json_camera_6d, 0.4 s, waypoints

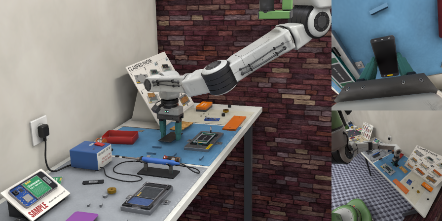R 21 101 1906, 4 96 27, -89 -9 45, 55. Base. Camera 1448, -4 -96 -27
{"arm": {"position": [0.021, 0.101, 1.906], "rotation": [-0.454, 0.257, -0.853, -0.890, -0.090, 0.447], "gripper": 0.055}, "base": [0.000, 0.000, 0.000]}

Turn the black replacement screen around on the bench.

{"arm": {"position": [0.020, 0.095, 1.904], "rotation": [-0.453, 0.257, -0.854, -0.891, -0.091, 0.446], "gripper": 0.052}, "base": [0.000, 0.000, 0.000]}
